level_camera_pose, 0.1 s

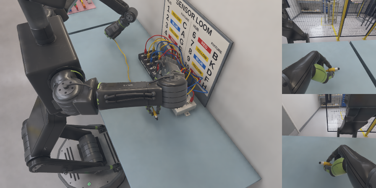R 64 831 531, 23 81 -54, -97 13 -21, 2, tips 17 34 125, 16 58 126, 6 44 64, -10 42 57, -22 41 52. L -193 832 1109, -25 81 53, 80 -13 58, 3, tips 17 -33 124, 16 -58 125, 7 -45 64, -10 -43 57, -22 -41 52. Base. Camera 896, 0 79 61, 100 0 0
R516708383523581446403513479002t500500500i500500500m500500500r500500500l500500500 L452708527475581553580487558003t500500500i500500500m500500500r500500500l500500500 B500500500

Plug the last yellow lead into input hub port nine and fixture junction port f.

R517701384524584452403523491000t500508498i501492497m500500501 L454701525480583551571477566001t500494498i501506498m500500501l501501500
